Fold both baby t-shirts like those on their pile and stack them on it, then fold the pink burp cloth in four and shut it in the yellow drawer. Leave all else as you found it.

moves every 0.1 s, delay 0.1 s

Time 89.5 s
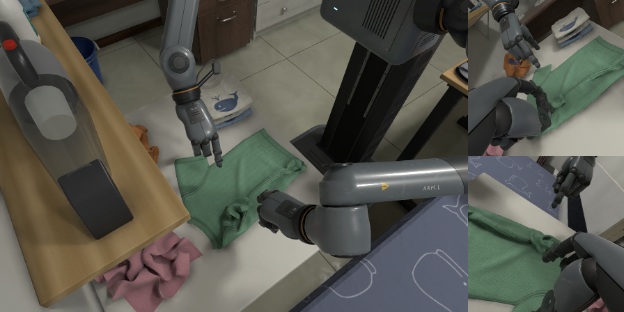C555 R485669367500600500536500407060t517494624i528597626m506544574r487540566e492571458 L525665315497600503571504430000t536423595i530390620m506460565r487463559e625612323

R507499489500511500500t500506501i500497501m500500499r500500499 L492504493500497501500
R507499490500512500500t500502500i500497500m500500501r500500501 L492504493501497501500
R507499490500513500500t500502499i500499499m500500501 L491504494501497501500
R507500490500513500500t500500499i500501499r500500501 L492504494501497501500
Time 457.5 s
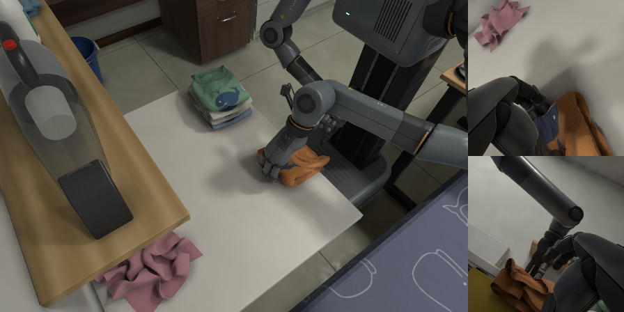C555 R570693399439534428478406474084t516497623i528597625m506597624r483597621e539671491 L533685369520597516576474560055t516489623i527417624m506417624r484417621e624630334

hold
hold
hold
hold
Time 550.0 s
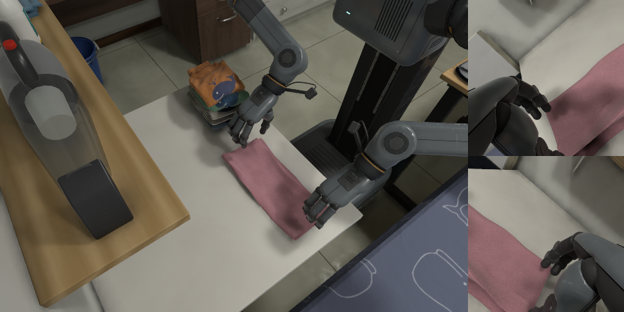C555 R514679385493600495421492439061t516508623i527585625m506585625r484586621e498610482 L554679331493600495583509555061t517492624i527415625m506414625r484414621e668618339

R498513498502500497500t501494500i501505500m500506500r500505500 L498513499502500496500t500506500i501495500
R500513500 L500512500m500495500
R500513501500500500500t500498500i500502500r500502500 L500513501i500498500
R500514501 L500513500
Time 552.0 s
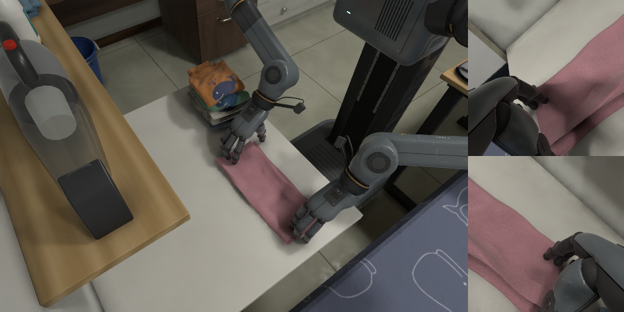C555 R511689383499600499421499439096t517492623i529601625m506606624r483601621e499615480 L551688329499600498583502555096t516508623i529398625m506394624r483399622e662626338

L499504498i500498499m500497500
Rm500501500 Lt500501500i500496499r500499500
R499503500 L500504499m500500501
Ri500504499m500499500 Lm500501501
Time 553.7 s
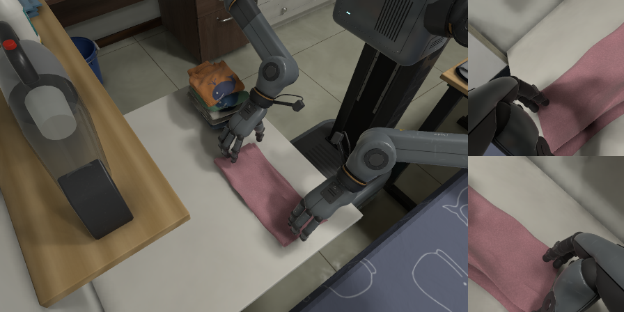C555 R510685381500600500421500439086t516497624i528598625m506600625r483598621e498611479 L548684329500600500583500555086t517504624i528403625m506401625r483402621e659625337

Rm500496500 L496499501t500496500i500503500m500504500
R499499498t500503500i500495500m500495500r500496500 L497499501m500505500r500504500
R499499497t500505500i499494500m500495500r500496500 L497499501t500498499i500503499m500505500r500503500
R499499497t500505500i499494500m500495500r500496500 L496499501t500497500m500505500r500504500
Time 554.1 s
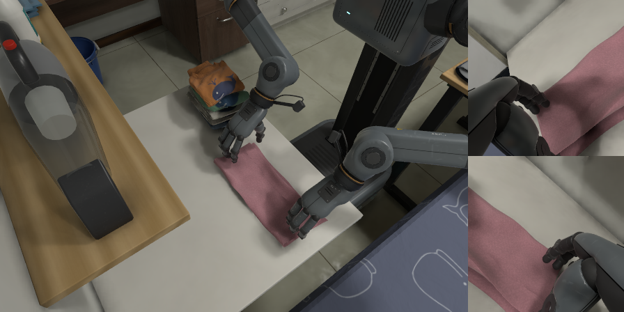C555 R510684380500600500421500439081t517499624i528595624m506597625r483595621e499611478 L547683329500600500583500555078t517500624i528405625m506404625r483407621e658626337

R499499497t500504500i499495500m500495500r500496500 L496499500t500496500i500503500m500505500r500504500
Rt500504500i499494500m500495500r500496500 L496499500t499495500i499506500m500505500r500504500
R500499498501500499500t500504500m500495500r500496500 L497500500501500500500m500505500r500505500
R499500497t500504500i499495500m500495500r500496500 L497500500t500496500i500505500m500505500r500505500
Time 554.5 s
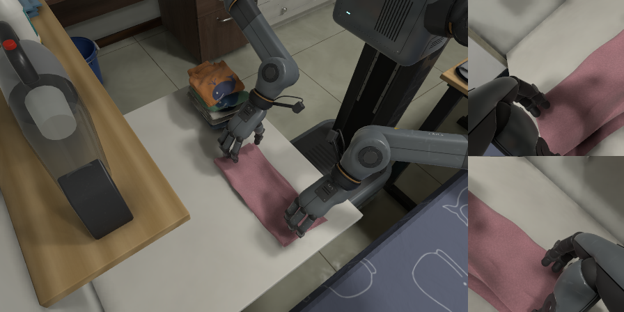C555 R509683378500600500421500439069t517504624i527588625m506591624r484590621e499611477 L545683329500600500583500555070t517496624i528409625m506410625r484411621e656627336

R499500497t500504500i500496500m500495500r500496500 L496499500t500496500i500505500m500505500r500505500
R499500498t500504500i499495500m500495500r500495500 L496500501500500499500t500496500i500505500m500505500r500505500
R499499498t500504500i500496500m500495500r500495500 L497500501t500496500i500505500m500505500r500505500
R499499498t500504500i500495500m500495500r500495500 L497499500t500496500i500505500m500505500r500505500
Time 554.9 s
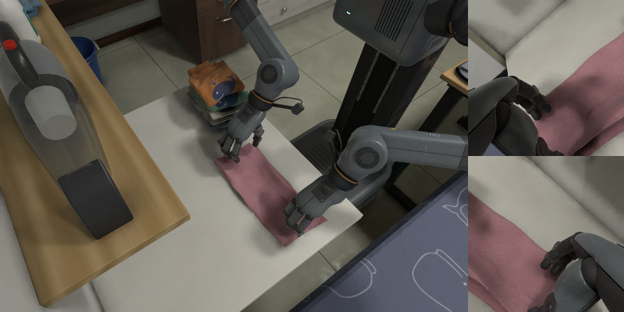C555 R509683377501600501421501439056t517510624i527581625m506584624r484584621e499611476 L543683329501600501583499555057t517491624i527417625m506417625r484418621e655627336

R500500498t500504500i500496500m500495500r500495500 L497499500t500496500i500505500m500505500r500504500
R499500497t500508500i500495500m500495500r500495500 L497500500t500491500i500505500m500505500r500505500
R498501497501500499500t500504500i500495500m500495500r500495500 L497501500t500496500i500505500m500505500r500505500
R498502498t500507500i500495500m500495500r500494500 L497502500501500499500t500492500i500505500m500505500r500505500
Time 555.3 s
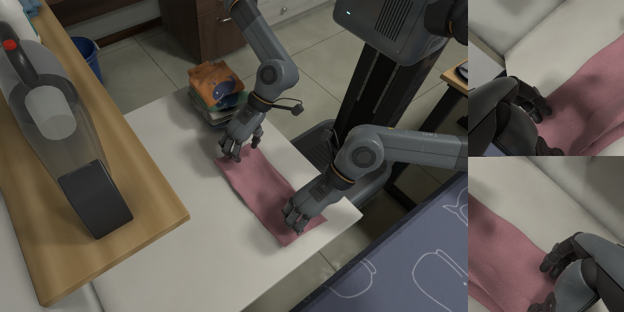C555 R509683376501600501421501439045t517515624i526576625m506577625r485577621e499611475 L542683329501600501583498555045t517485624i526423625m506424625r485424621e653628336

R499503498t500504500i500495500m500495500r501494500 L496503500t500496500i500505500m500505500r500505500
R499504498500500499500t500504500i500496500m500495500r501494500 L497504500t500496500i500505500m500505500r500504500
R499505499t500504500m500496500 L499505500500500499500t500496500i500504500
R499505499t500501500m500499500 L500506500t500498500i500501500m500501500
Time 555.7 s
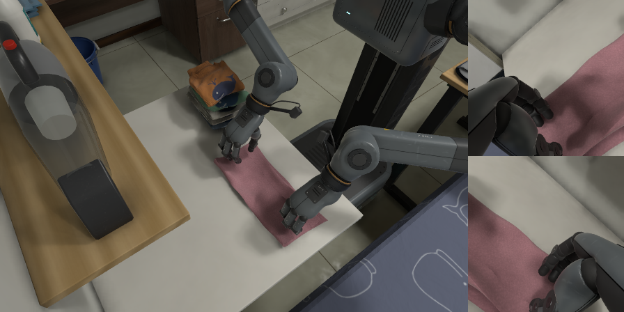C555 R508685375503600502421503439033t517521624i526569625m506571625r485570621e499612474 L541684329502600502583497555032t517479624i526430625m506430625r485430621e651629336

R500506500t500506499i500497500m500499500 L499506500t500493498i500504499m500502499
R500508500t500502500i500499500m500499500 L500508500t500498500i500501500m500501500
R500509500t500504500i500498500 L500509500t500495499i500503499m500502499
R500507500t500499500i500501500 L500507500t500501501i500499501m500499501
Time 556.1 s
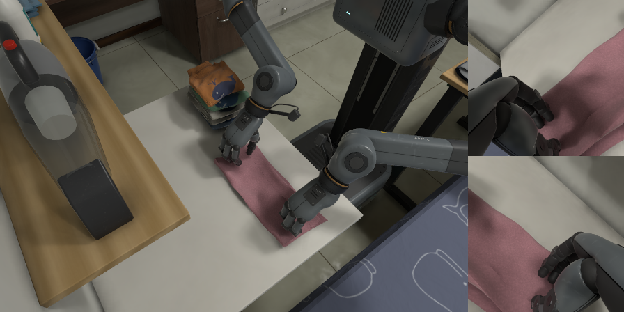C555 R508687375503600502421503439026t517526623i525567625m506569624r486568621e500614474 L541687329503600502583496555024t517473623i525433624m506433624r485431621e651631336

Rt500499500 Lm500499501
R500503501 L501504501t500502501i500498501m500498501
Ri500501500 Lt500502500i500497500
Lm500498500
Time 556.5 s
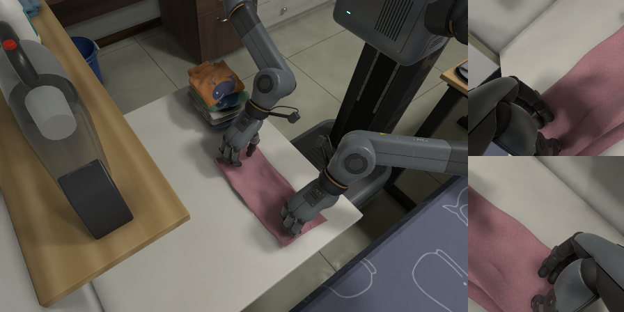C555 R508689375502600501421503439026t517526623i525567624m506568624r486568621e500614473 L540688329502600501583497555024t517474624i525434625m506433624r485431621e651631337

Ri500502500 Lm500497501
R500504500 Li500497501
R500505500
Rt499500500 Li500497501m500497501
Ri500502501
Rm500501501 Li500497501
hold
Rt500497500i500504501m500503501r500502500 Lt500503501i500495501m500495501r500498500
R501505501i500505500m500504501r500503500 L501504500t500504501i501494501m500495501
R501505502r500502500 L502504501r500499500
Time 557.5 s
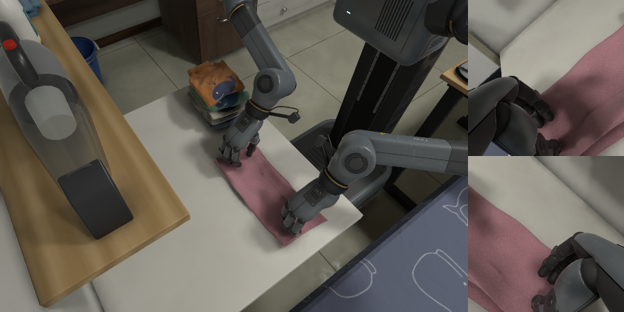C555 R508689375502600501421502439026t517525623i525568625m506568624r486568621e500615473 L541688329502600501583497555027t517475624i525432625m506431624r485431621e651632337

R502505502t500494500i501508500m500506501r500503500 Lt500505500i501491500m500493501r500497500
R502505502t500495501i501506501r500502500 L502505501t500502500i501494500m500496501r500499500
R502505502t500492501i501508501m500508501r500504500e500498499 L502505501t500506500i501490500m500492501r500496500
R502505502r500502500 L503504501t500504499i501494500m500494501r500499500
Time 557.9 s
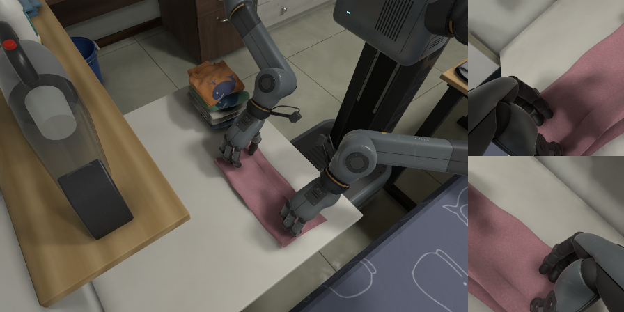C555 R508689376502600501421502439035t517521623i526573625m506572624r485572621e500615474 L541688330502600501583498555035t517479624i526427625m506427625r485428621e652631337

R502506502t500491500i501509500m500510501r500505500 L503505501t500508499i501490500m500490500r500495500
R502506502t500494500i501506500m500506501r500501500 L502505501t500505499i501494500m500493500r500498500
R502506502t500490500i501509500m500510501r500505500 L502504501t500504500i501492500m500490500r499494500
R501506502t500493499m500508501r500503500 L502504501i501493500m500492501
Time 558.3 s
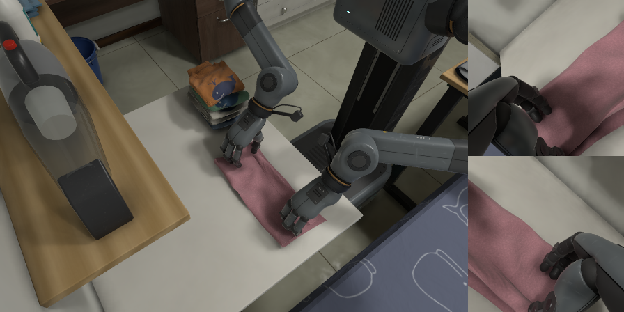C555 R510689376502600501421502439046t517516624i526578625m506578624r485576621e500614474 L542688331502600501583498555049t517486623i527420625m506421624r485424621e653631337

R502506502t500489499i501509500m500511501r499506500 L502504501501500500500t500502501i501493500m500491501r500495500
R502506502t500490499i501507499r500502500 L502504501t500502500i501494499r500496500
R502506502t500488499i501509499m500512500r500505500 L502504501t500503500i501494499m500492500r500496500
R501506502501500499500t500492499i501508499m500512500r500505500 L502504500t500503500i500498500r500496500
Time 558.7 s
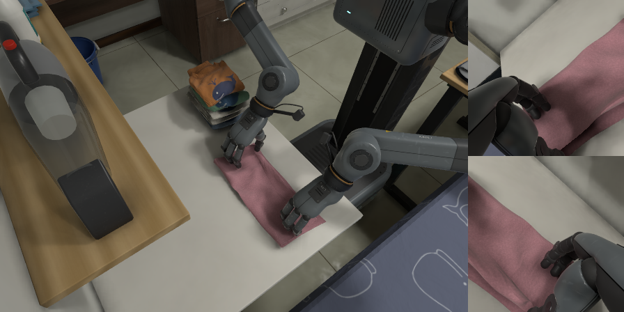C555 R511689377502600501421502439060t517508623i527585625m506583624r484581621e500614474 L543688332501600501583498555059t516488624i527412624m506414624r484419621e654631337

R501505502t500493500i501506500m500512501r500505500 L502504501t500504500i500502501m500493501r500496500
R501505502501500499500m500508501r500501499 L502504501m500494501r500497500e501497499
R501505502t500503501i500497501m500500501r500504499 L502504501t500504500i500501500m500493501r500496500e501497499
R501505502t500507501i500495501r500499500 L502504501e501498499
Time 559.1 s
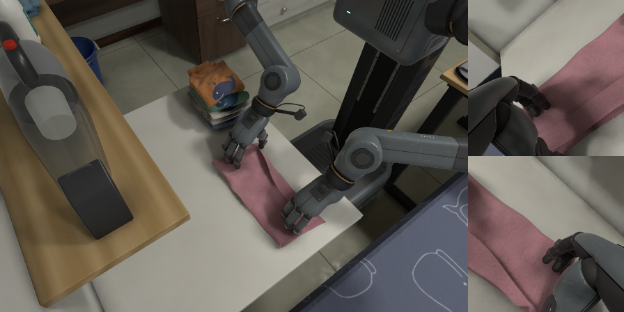C555 R512689378501600501421501439078t517499623i528594624m506592624r484586621e500614474 L544688332501600501583499555065t516492624i527411625m506410624r484414621e655630337

Rt500512501i499493501m500496501
Rt501515501i499491501m500494501 Lm500496501
Rt501512500i499492500m500494501r500498500 Lm500497501
Rt500506500m500494501r500497500 Lm500498501
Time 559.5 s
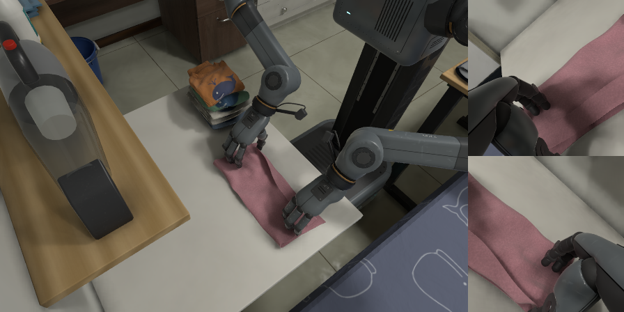C555 R512689378501600501421501439062t517510624i527587625m506590624r484585621e500615475 L545688332501600501583499555069t516495624i527411624m506407624r484411621e655629337

Ri500495499m500494500r500494500 Lm500499501
Ri500496500m500494500r501493500 Lm500500501
Rt500499500i500497500m500495500
Ri500497500m500496501r500496500 Lm500500501
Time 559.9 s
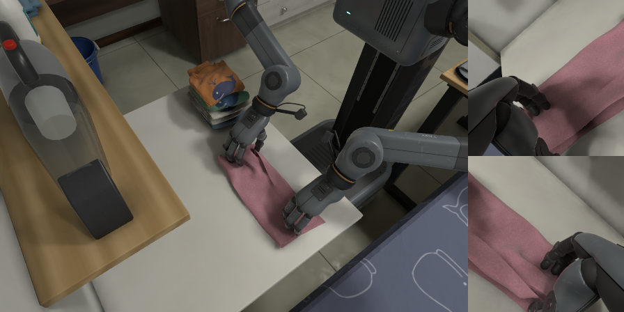C555 R512689378501600501421501439051t517516624i527582625m506585624r485579621e500615475 L545688332501600501583499555069t516495624i527411624m506408624r484411621e655629337

Lm500501501
Rr500498500 L501505500
Rm500497500 Lm500502501
Rr500498500
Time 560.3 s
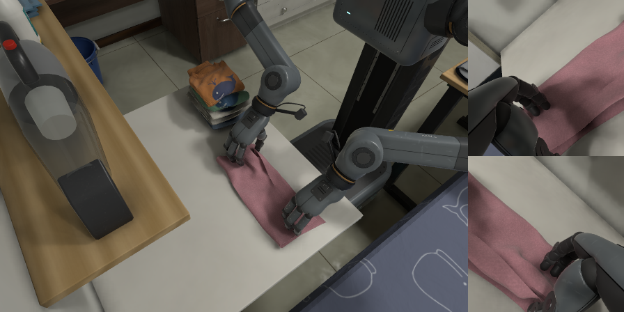C555 R512689378501600501421501439049t517515624i527580625m506582624r485575621e500614475 L544688332501600501583499555069t516495624i527411624m506409625r484411621e655629337

Lt501499500i500501501r500501500
R502505502501500499500t500497500i500501500m500501501r500502500 L501502500t501498500i500503500m500501500r500504500
R503505502t500498500i500501500m500500501r500504500 L500497500501500499500t501494500i500505500m500502500r500505500
R503504503t500493499i501506500m500505500r499512500 L500494500t500499500i500501500m500504500r500501500
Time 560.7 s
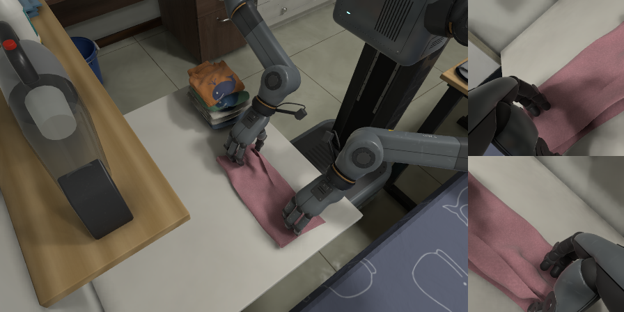C555 R512689378501600501421501439049t517515624i527580625m506581624r485574621e500615475 L544688332501600501583499555067t517494624i527412625m506409625r484412621e655629337

R504504503500500499500t500498499i500501500m500501500r499506500 L499493499t500497500i500502500m500502500r500503500
R504504503t500494500i501506500m500506501r499509500 L498494498500500500500t499500500i500501500m500501500r500500499
R503504503t500499500i500502500m500502501r500502500 Li500501500r500502500
R503503502501500499500t500494500i501508500m500508501r499506500 L498499498499500500500t500494500i500503500m500502500r500502500
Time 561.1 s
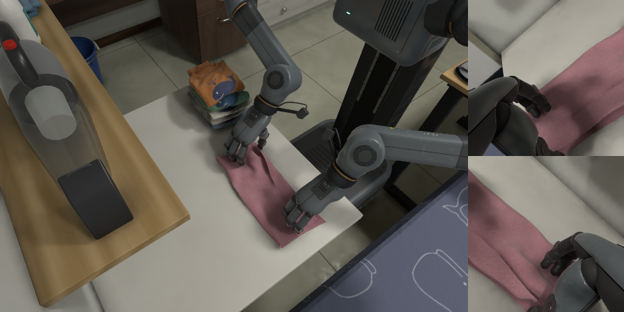C555 R513689379500600500421500439058t517510623i527584625m506585624r484584621e500615475 L544685332501600501583498555061t517491624i527415625m506412625r484416621e655628336

R503504502t500499500i500504500m500504501r500501500 L497499498t500497500i500504500m500504500r500503500
R503504502t500494500i501506500m500509501r499506500 L497499498500500501500t500496500i500505500m500505500r500504500
R502503502t500498500i500499500m500506501r500501500 L497500498500500501500t500496500i500505500m500506500r500505500
R502503502t500493500i500504500m500511500r499506500 L497501497i500505500m500505500r500505500
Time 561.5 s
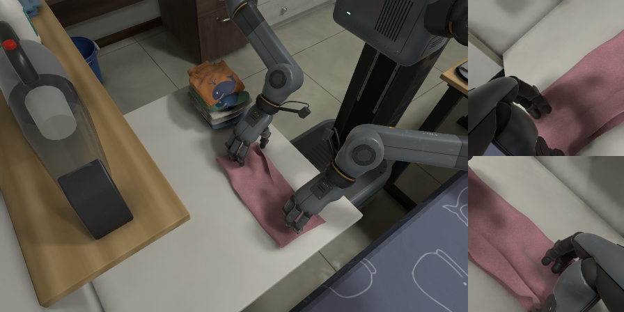C555 R514689379500600500421500439069t517505623i528591625m506590624r484589621e500615476 L543684331501600501583499555054t517488624i527419625m506415625r484419621e654628336

R502504502t500497500i500501500m500507500r500501500 L497501497499500501500t500496500i500505500m500505500r500505500
Rt500493500i501506500m500512500r499506500 L497500498t500497500i500505500m500505500r500505500
R501503502t500496500i500503500m500507500r500502500 L497500498t500496500i500505500m500505500r500505500
Rt500494500i501506500m500511500r499507499 L496500498t500496500i500504500m500505500
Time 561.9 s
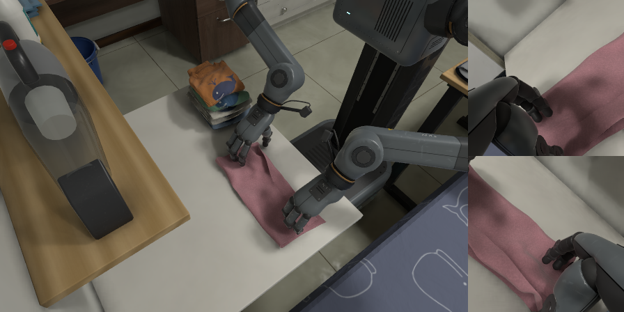C555 R515689380500600500421500439080t517499624i528594625m506597624r483593622e500615476 L542684330500600500583501555043t517483624i526426625m506422625r485425621e654629336

R500503501t500493499i500505500m500512499r499509499 L497501498500500501500t500496500i500504500m500505500r500504500
R500503501m500511499r499508500 L498501498t500496500m500505500
R500503501500500500500i500503500m500506500 L498501497499500501500t500499500i500501500m500501500r500503500
Ri500502500 L498503498t500493498i500504499m500502499
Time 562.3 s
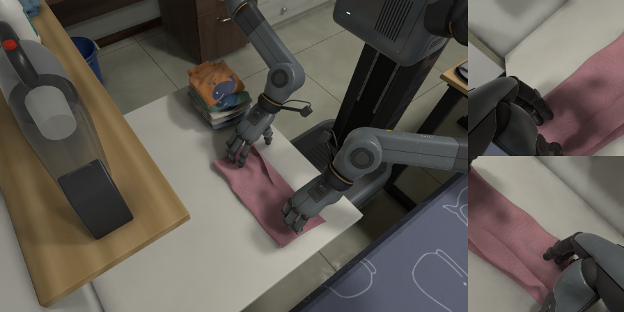C555 R515689380500600500421501439096t517492623i529601625m506609624r482602621e500615476 L541684330499600500583501555034t517479624i526430625m506428625r485430621e653629336

Ri500502500m500499501 L499505499t500497500i500501500m500503500
Rm500497501 L499506499t500496500i500502500m500502500
Rm500495501 L499507499t500502501i500499501
Rm500494501 L500508499t500501500m500501500
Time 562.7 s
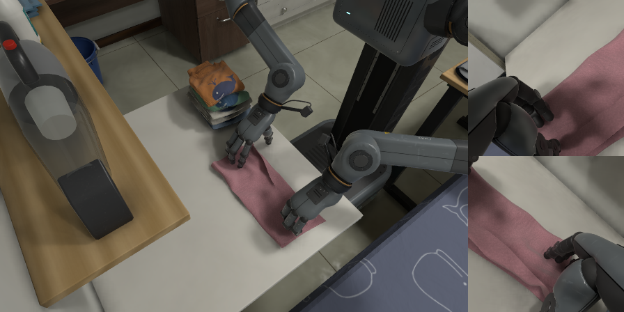C555 R515689380500600500421499439096t516490623i529604624m506612624r482604621e500616476 L540686329498600499583502555026t517474623i525432624m506431625r486432621e653630337

Ri500499500m500493501 L500508500t500501500
Rm500492501 L500506501
Rm500492501
Rm500493501
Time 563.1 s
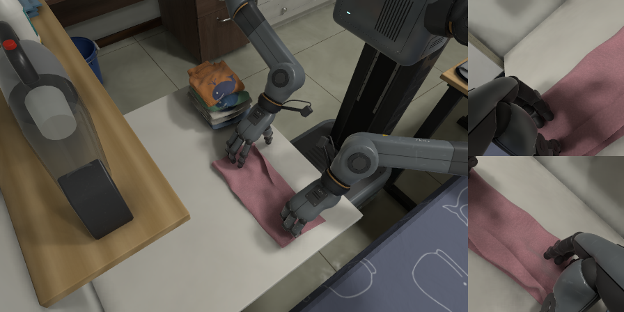C555 R515689380500600500421499439096t516490623i529603624m506608624r482604621e500616476 L540688329498600498583503555026t516475623i525432625m506432625r486432621e653632337

Rm500494501
Rm500494501 Lt501502501i500498500m500498500r500498500
L502505500t501503501m500497500r500497500
L502505501m500498500r500498500
Rm500496501 L503506502t501507501i500497500m500496500r500496500
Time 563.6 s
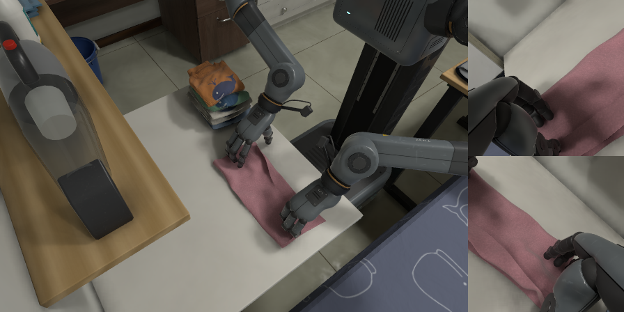C555 R515689380499600500421499439096t516490623i529603624m506604624r482604621e500616476 L540688329498600498583502555028t517474623i526430625m506430625r485430621e653631337

L504506503t500506501i500499500m500499500r500499500
L504505503t501512501i500495500m500495500r500495500
L504505502t500510501i500500499m500501500r500501500
L504506502t501515500i500495500m500495500r500496500
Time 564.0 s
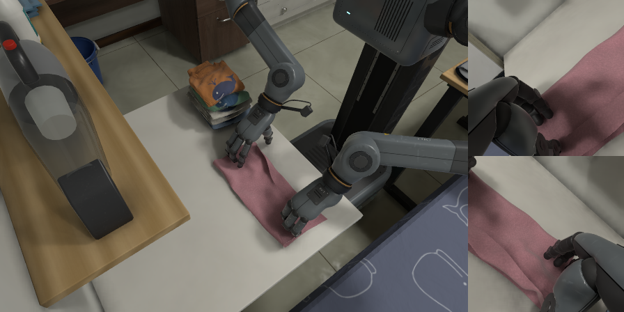C555 R515689380499600499421499439096t516490623i529603624m506603624r482604621e500616476 L541688329498600498583503555031t517475623i526428625m506427625r485427621e654631337

Rm500497501 L504506502t500511500i500499500m500499500r500500499
L504506502t500516500i501494500m500494500r499494500
L504505502t500511500i500498500m500499500r500498500
Rm500497501 L504505502t500515499i501494500m500494500r499493500
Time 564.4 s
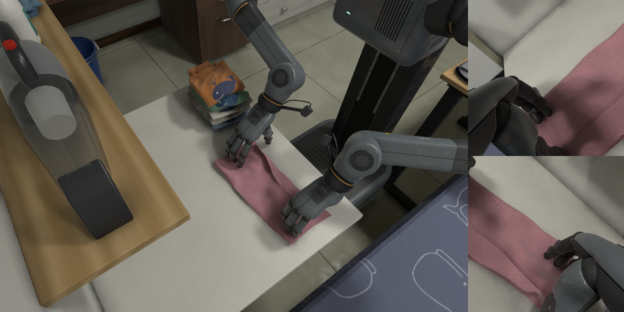C555 R515689380499600499421499439096t516490623i529603624m506603625r482604621e500615476 L542688330498600499583502555044t517485623i526424625m506424625r485424621e655631337

L504505502t500509500i500498500m500498500r500497500
L504505502t500513499i501493500m500493500r499493500
L504505502t500510499i500495500
L503505502t500511499i501493500m500492500r499493500
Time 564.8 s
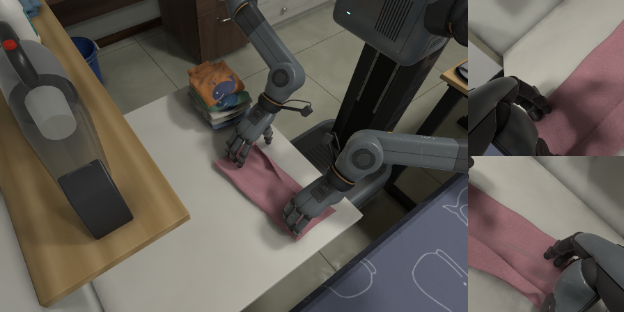C555 R515689380499600499421499439096t516490623i529603624m506603625r482604621e500615476 L544688331498600499583502555062t517496623i527417625m506418625r484417621e655631338

Rm500498501 L503504502m500493500
L504504502t500510499i501493500m500490500r500494500
L504504502m500491500
L504504502t500510499i500495500m500488500r500495500
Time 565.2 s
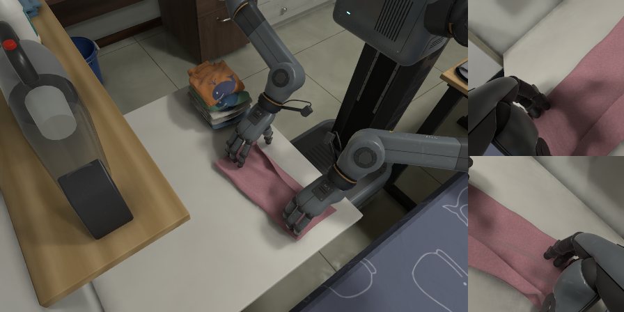C555 R515689380499600499421499439096t516490623i529603624m506603625r482604621e500615476 L545688332498600499583502555074t517501623i528410625m506412624r484410621e656630338

L503504501t501507500i500498500m500489500
L503504501t501509499i500496500m500487500r500495500
Rm500498500 L503504501t500505499m500488499
L503504501501500499500t500505499i500495500m500487499r500496500
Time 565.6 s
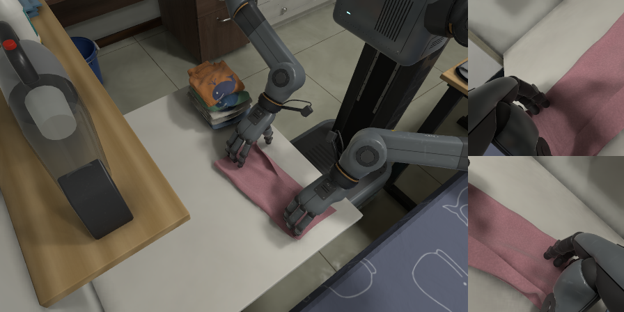C555 R515689380499600499421499439096t516490623i529603624m506604625r482604621e500615476 L546688333498600498583503555089t517510622i528405625m506403624r483405621e658630338

L502503501t500500501i500496500m500490499r500496500
L502503501t500497501i500495499m500492499r500496500
L503503502i500496499r500496500
L503502502t500499500i500495499m500495500r500496500
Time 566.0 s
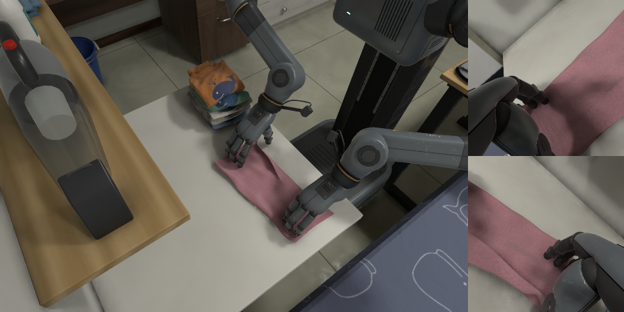C555 R515689380499600500421499439096t516490623i529603624m506604624r482604621e500616476 L547688333498600499583502555096t517512622i529399625m506392623r483400621e659630338

L502502501m500498501
L501502501m500500501
Lm500503501
Rm500499500 Li500502500m500504501
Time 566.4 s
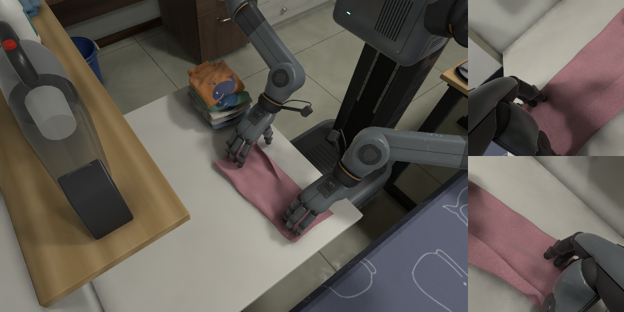C555 R515689380499600500421499439096t516490623i529603624m506604624r482604621e500615476 L548689334498600499583502555096t517511622i529394624m506388623r482396621e659630338

Rm500499501 Li500502501m500506502
Lm500507502
L501502500i500501501m500508502
Lm500508501
